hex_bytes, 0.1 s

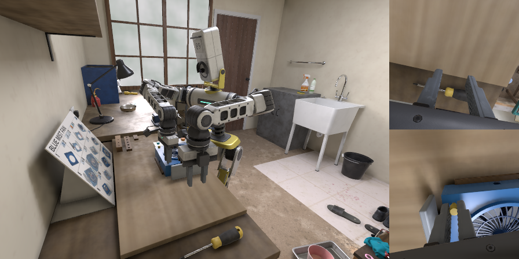R -104 418 709, -1 100 -1, -52 0 85, 11. L 17 363 489, 0 100 0, 91 1 41, 37. Base. Camera 514, 1 36 93, 100 -3 0

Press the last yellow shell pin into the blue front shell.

800800832800800800FF6800800800800800800AA5800800800
